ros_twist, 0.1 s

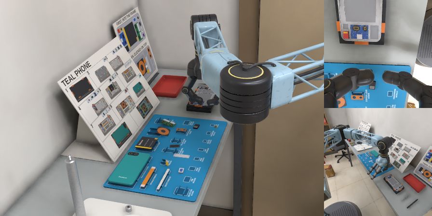R 581 -65 58, 1 -1 -100, -100 8 -1, 13, tips 0 -19 158, 30 121 160, 0 17 161, -30 125 157. Camera 318 1273 759, 27 -85 -46, -96 -27 -7

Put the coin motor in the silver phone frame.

twist: {linear: {x: -0.127, y: 0.146, z: -0.038}, angular: {x: -0.05, y: -0.01, z: -0.09}}
gripper: {position: 0.013}
thumb: {thumb_x: 0.000, thumb_y: 0.000, thumb_z: 0.000}
index: {index_x: 0.000, index_y: 0.014, index_z: -0.014}
middle: {middle_x: 0.000, middle_y: 0.000, middle_z: 0.000}
ring: {ring_x: 0.000, ring_y: 0.000, ring_z: 0.000}
